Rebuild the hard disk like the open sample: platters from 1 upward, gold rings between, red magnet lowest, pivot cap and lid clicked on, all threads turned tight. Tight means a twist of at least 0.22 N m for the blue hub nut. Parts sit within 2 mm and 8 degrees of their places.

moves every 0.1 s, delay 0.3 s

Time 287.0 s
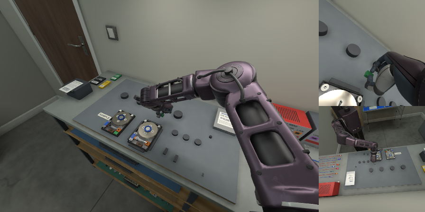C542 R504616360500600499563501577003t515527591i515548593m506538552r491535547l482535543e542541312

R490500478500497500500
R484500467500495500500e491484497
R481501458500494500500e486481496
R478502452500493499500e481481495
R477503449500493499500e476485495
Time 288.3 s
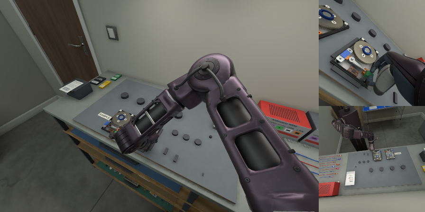C542 R486623323500600500547500588003t515527591i515548593m506538552r491535547l482535543e527538310

R499500499502501500500
R497500498504502501500e491498498
R496500497504502502500
R497500498
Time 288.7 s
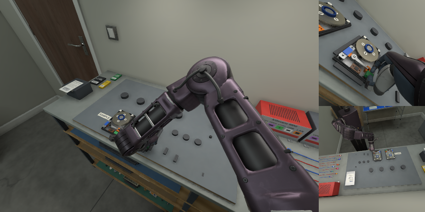C542 R486623323500600501548499588003t515527591i515548593m506538552r491535547l482535543e527538310

R499501498501501500500
R500501499
R499502499
R499502499
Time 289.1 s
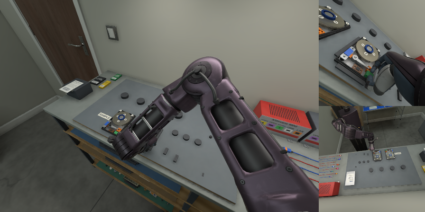C542 R485624322498600505549497587003t515527591i515548593m506538552r491535547l482535543e525538310

R500502499
R500502500
R500502500
hold
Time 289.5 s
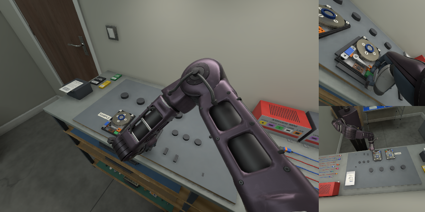C542 R485625322499600505550497587003t515527591i515548593m506538552r491535547l482535543e525539310

Rt502507497r500501499
hold
hold
Rt500504498i501496498
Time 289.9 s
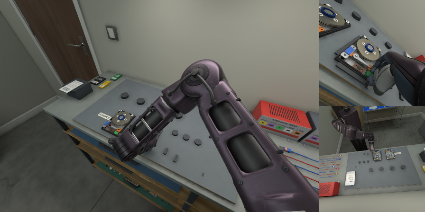C542 R485625322499600505550497587003t515527591i515548593m506538552r491535547l482535543e524539310

Rt499500500i500501500r500499500
R499498499t499498500i500503500
Rt499495501i499505500
R500497499t500497500i499506500m500499502r500500501l500500501
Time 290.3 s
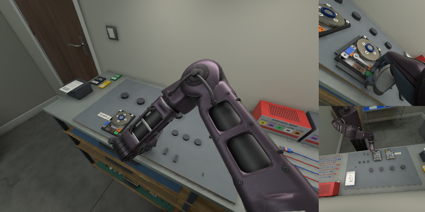C542 R485625322499600505550497587004t515527591i515548592m506538552r491536547l482535543e524539310

R500495499t500499500m500499505r500501504l500499503
R500493499t500501499i500502499r500500504e499492498
R499493499t500501499m500500505r500499503l500499504
R499495499m500500505r500498503
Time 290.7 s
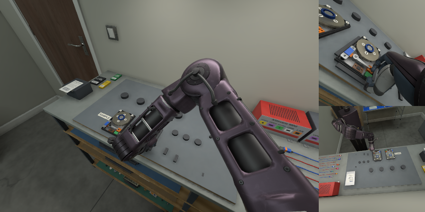C542 R485624322498600505550497587009t515524591i515554592m506537554r491535548l482535544e525538310

Rm500500505r500498503l500500502
hold
Rr500500502l500500501
R500498500i500501500
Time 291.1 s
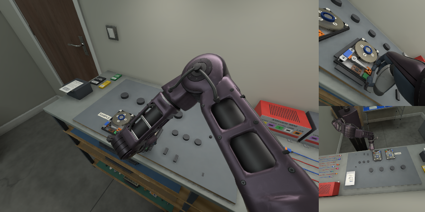C542 R485622322499600505550497587008t515524590i515554591m506537560r492534552l482534548e525536310

R506492501500499500500
R514486502500497500500r500501501l501499502
R528489504500494500500e527480498
R542495507499491500500l501500501e538481497
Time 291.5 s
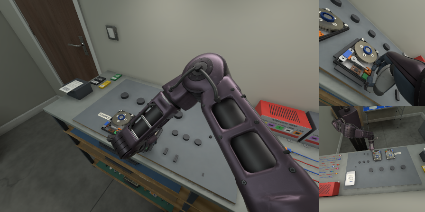C542 R486621322499600505550497587009t515524590i515555591m506537562r492533554l481534549e525536309

R550498509499489499500
R554499510499489499500
R555500510499489499500
R554500509499489499500e573508484
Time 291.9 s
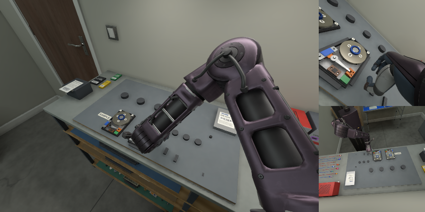C542 R503617326498600504538497592009t515524590i515555591m506537562r492534555l482533550e542527308

R553499509499489499500e582519475
R554500510500489499500e580523465
R554500510500489499500e571524457
R554500509499489499500e563525451
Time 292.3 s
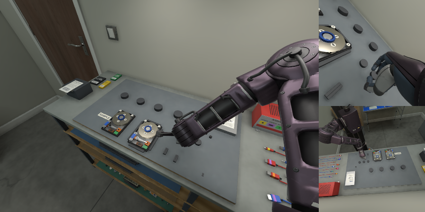C542 R527617330499600501522499598009t515524590i515555591m506537562r492534555l482533550e574530301

R553500509499489499500e551525450
R550502509500489499500e540524453
R538510507500492499500e526525466
R524516504500495499500e512521483
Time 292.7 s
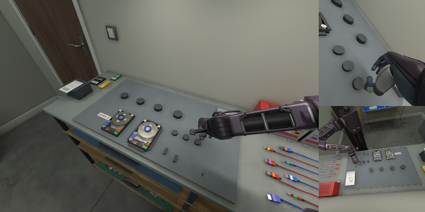C542 R550618334499600500505500600009t515524590i515555591m506537562r492534555l482533550e600540281

R511513502e505512493
Re502504497
hold
hold
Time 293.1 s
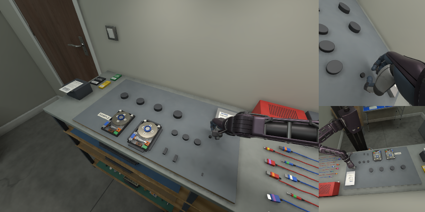C542 R562623336500600500497500600009t515524590i515555591m506537562r492534555l482533550e607549271

hold
hold
R494504500
R490508500500499500500e498510505
R492510500e499512503
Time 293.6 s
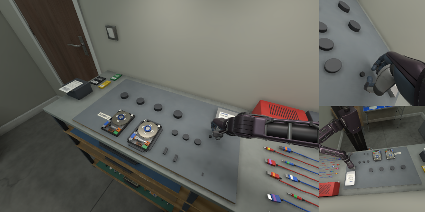C542 R562622336500600500497500600009t515524590i515555591m506537562r492534555l482533550e607548271

R496509499e500509502
R498506499e501505500
R499504499e501504500
Re501503500
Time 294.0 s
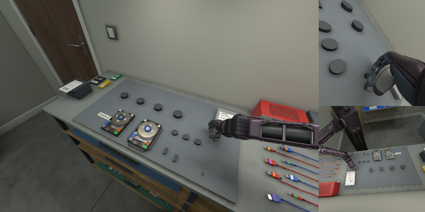C542 R560625337500600500496500600009t515524590i515555591m506537562r492534555l482533550e606551273

hold
hold
hold
Rt500504500i501495500
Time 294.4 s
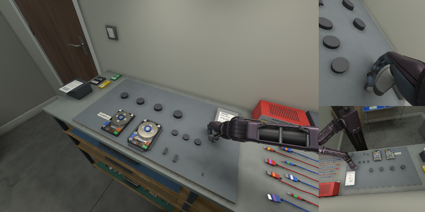C542 R559627336500600500496500600009t515524590i515555591m506537562r492534555l482533550e606553273

hold
Ri500495500
Rt500502500i500495500
Ri500495500
Rt499496500i500497500
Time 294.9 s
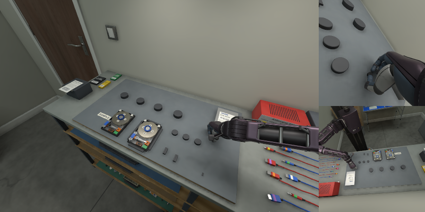C542 R559627336500600500496500600004t515528590i516551592m506537562r492534555l482533550e606553273

Rt500500499i500499499
Rt501503498i501498498m500500497r500500498l500500498
Rt501506498i501495497
Rr500500497
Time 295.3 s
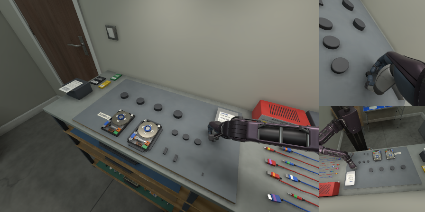C542 R559627336500600500496500600003t514526590i515547592m506537562r492534555l482533550e606553273

R498494500m500500497l501500498
R497484500t500505498r500500498
R487479499500499500500m500500497r500500498l501500498
R471479498500498500500m500500497r500500498l500500498
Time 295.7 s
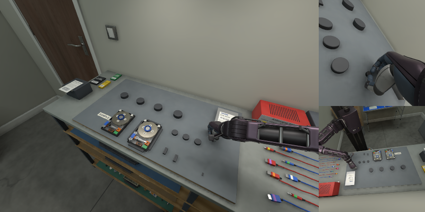C542 R559626337500600500496500600002t515527590i515547591m506537559r492534553l482533548e606553273

R457485498500496500500
R448493498500495500500m500500498r500500498l500500498
R445499498500495500500m500500498r500500498e471497537
R443500497500495500500
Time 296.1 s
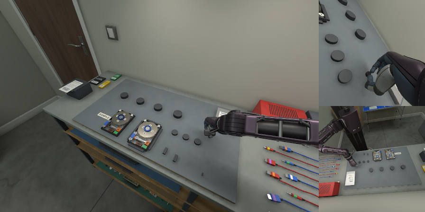C542 R551619336500600500494500600002t515527590i515547591m506537556r492534551l482533546e605551275

R444500497500495500500
R444500497500495500500m500501499r500501499l500501499
R445500497500495500500e458500530
R445499497500495500500
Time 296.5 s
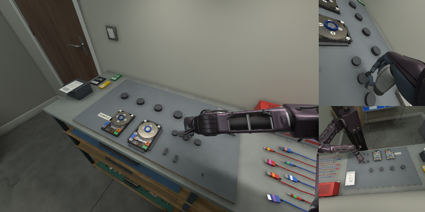C542 R524619335500600500485500599002t515527590i515547591m506537553r492534549l482533544e589551294

R444499497500495500500
R444499497500496501500r499501499l500501499e454505520
R447500497501496501500e455503516
R449500497501495500500e456503512
